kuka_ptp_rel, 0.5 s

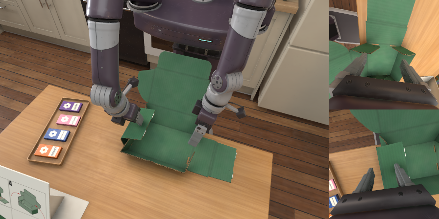R joints -10 55 22 78 8 47 3, 408 -101 105, -38 4 -92, 0 100 4, 58. L joints -3 5 82 75 53 13 -140, 385 130 116, 16 -19 -97, 99 -1 16, 94. Torso joints 865. Base. Camera 813 163 741, -59 -21 -78, -35 94 1

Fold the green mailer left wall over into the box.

R: PTP_REL {A1 -0.02, A2 0.09, A3 -0.07, A4 -0.12, A5 -0.02, A6 0.13, A7 0.05}
L: PTP_REL {A1 0.44, A2 6.07, A3 -1.04, A4 -5.31, A5 -0.30, A6 -0.11, A7 0.25}
L: GRIP(94.0)
